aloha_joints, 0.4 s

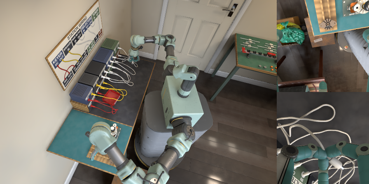R joints 104 103 -98 114 123 -111 -53, 295 -560 105, 10 -3 -99, -18 98 -5, 0, tips 0 0 130, 9 8 131, -8 6 130. L joints 120 49 -93 97 -118 136 -89, 458 280 310, 0 0 -100, 0 -100 0, 142, tips 0 82 147, 71 -41 147, -71 -41 147. Torso joints 263. Base. Camera 353 513 1190, -7 -56 -83, -100 5 5
[2.093, 0.847, -1.617, 1.697, -2.063, 2.371, -1.558, 1.00, 0.000, 0.082, 0.147, 0.071, -0.041, 0.147, -0.071, -0.041, 0.147, 1.813, 1.790, -1.704, 1.996, 2.144, -1.943, -0.919, 0.00, 0.000, 0.000, 0.130, 0.009, 0.008, 0.131, -0.008, 0.006, 0.130, 0.263, 0.000, 0.000, 0.000]

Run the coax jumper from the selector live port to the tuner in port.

[2.092, 0.848, -1.617, 1.699, -2.063, 2.370, -1.556, 1.00, 0.000, 0.082, 0.147, 0.071, -0.041, 0.147, -0.071, -0.041, 0.147, 1.784, 1.780, -1.655, 1.900, 2.100, -1.884, -0.290, 0.05, 0.000, 0.014, 0.119, -0.009, -0.005, 0.114, 0.010, -0.005, 0.114, 0.264, 0.000, 0.000, 0.000]
